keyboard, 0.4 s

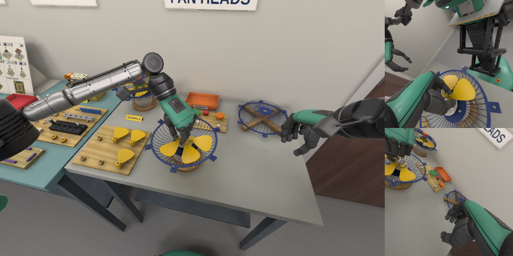R 259 339 266, 0 100 0, -21 0 98, 30, tips 15 24 125, 21 69 126, 4 70 126, -12 70 122, -27 72 109. L -48 381 323, -5 100 2, -74 -5 67, 1, tips 16 -36 124, 16 -59 125, 7 -45 62, -10 -43 56, -22 -42 51. Base. Head 13 42. Camera 512, -1 72 70, 100 1 0

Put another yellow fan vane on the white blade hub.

R> x1 L> f8 e1 x1
